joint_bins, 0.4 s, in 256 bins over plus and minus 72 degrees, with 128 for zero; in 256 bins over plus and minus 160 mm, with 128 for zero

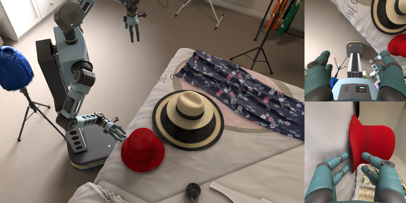R joints -43 25 -24 97 -88 -88 131, 216 -403 861, 57 -82 -5, 3 -4 100, 30, tips 18 -23 131, 19 23 131, -19 23 131, -19 -23 131. L joints 142 8 -109 74 -38 97 -30, 411 -1 1349, 0 0 -100, 0 -100 0, 112, tips 19 66 131, 19 -66 131, -19 -66 131, -19 66 131. Torso joints 810. Camera 71 -1253 2389, 22 56 -80, 95 -32 4

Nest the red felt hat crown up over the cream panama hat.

129 132 133 129 133 133 127 68 128 128 128 128 128 128 128 128 128 128 128 128 128 128 128 128 128 128 128 255 128 128 128 128 128 128 128 128 128 128 128 128 128
